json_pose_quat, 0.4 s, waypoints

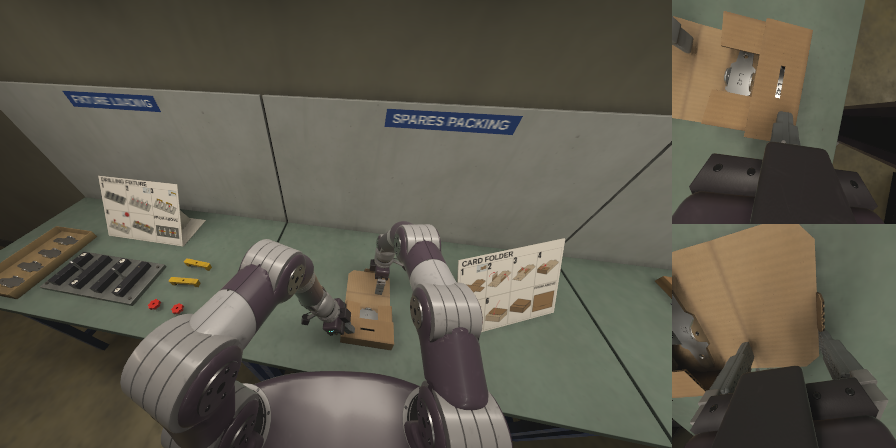R 530 -173 887, -6 1 -100, 99 -13 -6, 94. L 316 -43 935, -7 -49 -87, -99 12 1, 0. Base. Camera 25 0 1706, 72 1 -70, 1 -100 0
{"right": {"position": [0.530, -0.173, 0.887], "rotation": [0.023, -0.752, -0.659, 0.018], "gripper": 0.094}, "left": {"position": [0.316, -0.043, 0.935], "rotation": [0.196, 0.643, -0.721, 0.168], "gripper": 0.000}, "base": [0.000, 0.000, 0.000]}

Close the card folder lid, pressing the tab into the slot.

{"right": {"position": [0.517, -0.171, 0.916], "rotation": [0.030, -0.750, -0.660, 0.023]}, "left": {"position": [0.317, -0.043, 0.931], "rotation": [0.195, 0.643, -0.721, 0.168]}}
